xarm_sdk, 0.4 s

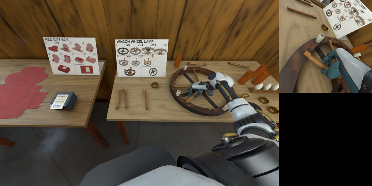R 407 -571 842, -3 -2 -100, 90 43 -4, 13, tips 15 33 124, 23 61 125, 6 61 125, -10 43 56, -22 42 51. Base. Camera 66 -32 1503, 58 -21 -78, -34 -94 0
arm.set_servo_cartesian([407.4, -570.9, 842.5, -177.8, 0.3, 115.5])
arm.set_gripper_position(116)
arm.move_thumb(15.3, 32.9, 124.3)
arm.move_index(23.4, 61.1, 125.0)
arm.move_middle(6.5, 60.9, 125.5)
arm.move_ring(-10.0, 43.1, 55.7)
arm.move_little(-21.7, 41.5, 51.4)
base.move(0.0, 0.0, 0.0)

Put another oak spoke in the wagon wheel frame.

arm.set_servo_cartesian([407.4, -570.8, 838.6, -177.7, 0.3, 115.6])
arm.set_gripper_position(1)
arm.move_thumb(15.4, 40.6, 122.3)
arm.move_index(23.0, 57.4, 124.2)
arm.move_middle(6.3, 56.5, 123.9)
arm.move_ring(-10.2, 43.4, 55.5)
arm.move_little(-21.3, 41.5, 51.4)
base.move(0.0, -0.2, 0.0)
